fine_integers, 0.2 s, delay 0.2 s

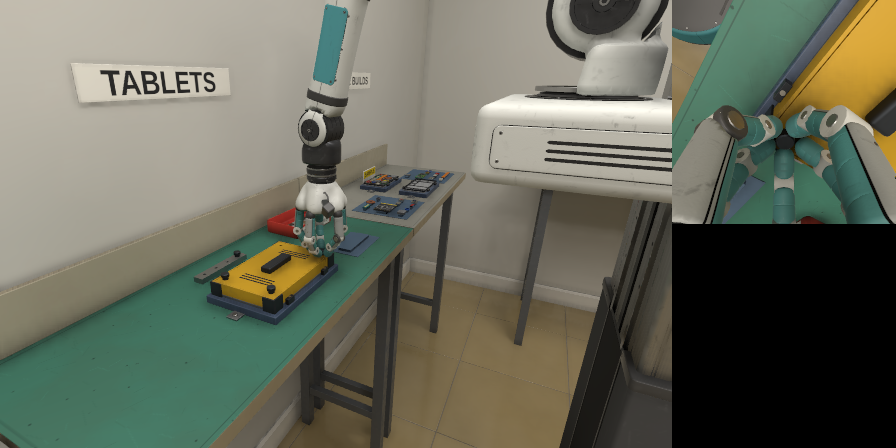R 482 -33 59, 0 0 -100, 95 -31 0, 18, tips 0 -16 146, 16 -6 145, 10 16 145, -10 14 146, -15 -5 146. Base. Camera 105 640 401, 43 -83 -35, -89 -46 1
48218,-3310,5897,25406,18463,14,1841,0,-1605,14554,1603,-566,14498,1000,1555,14550,-995,1388,14588,-1490,-480,14565,0,0,0

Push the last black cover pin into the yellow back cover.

48232,-3218,6631,25402,18462,21,2858,0,-2205,14654,2094,-655,14715,1381,1891,14669,-1332,1869,14623,-2089,-680,14665,-12,4,-1
